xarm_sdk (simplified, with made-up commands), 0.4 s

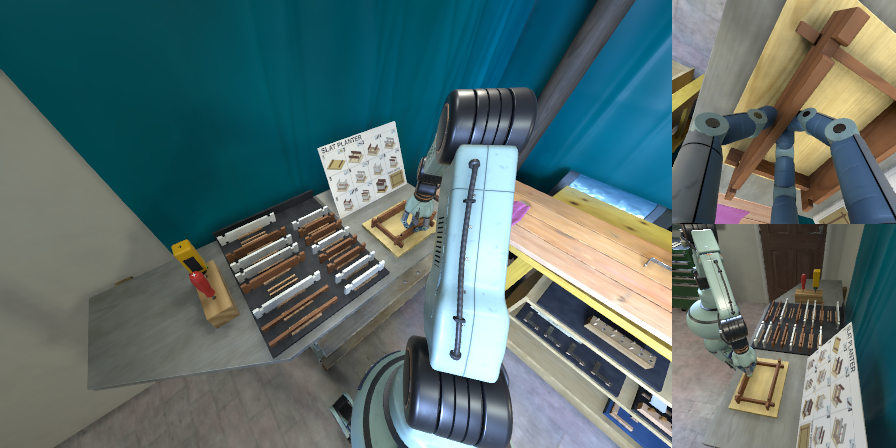R 326 -402 66, 0 -2 -100, 100 1 0, 2, tips 0 -15 144, 5 4 144, -5 4 144. Base. Head -36 47. Camera 36 163 691, 55 -40 -73, -59 -81 0
arm.set_servo_cartesian([325.8, -401.9, 65.6, 180.0, 0.9, 90.7])
arm.set_gripper_position(14)
arm.move_thumb(0.0, -14.8, 144.5)
arm.move_index(4.7, 4.0, 143.9)
arm.move_middle(-5.1, 4.0, 143.9)
base.move(0.0, 0.0, 0.0)
head.move(-36.0, 47.1)

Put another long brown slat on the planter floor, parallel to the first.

arm.set_servo_cartesian([325.5, -401.7, 56.0, 180.0, 0.9, 90.7])
arm.set_gripper_position(169)
arm.move_thumb(0.0, 11.0, 128.6)
arm.move_index(-24.3, -14.0, 115.9)
arm.move_middle(23.9, -14.0, 116.0)
base.move(-0.3, 0.1, 0.0)
